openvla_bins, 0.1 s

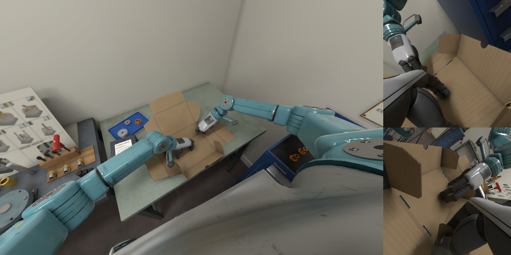R 58 25 715, -16 39 91, -83 44 -34, 0, tips 13 38 123, 17 50 125, 3 50 125. L -36 130 657, 0 61 79, -78 49 -38, 66, tips 15 -6 125, 21 -86 125, 4 -89 125. Base. Head -26 52. Camera 615, 0 -62 -79

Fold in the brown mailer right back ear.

130 134 128 142 123 134 1 128 128 128 128 128 128 128 128 128 128 128 128 128 128 128 180 128 128 128 128 128 128 128 128 128 128 128 128 128 128
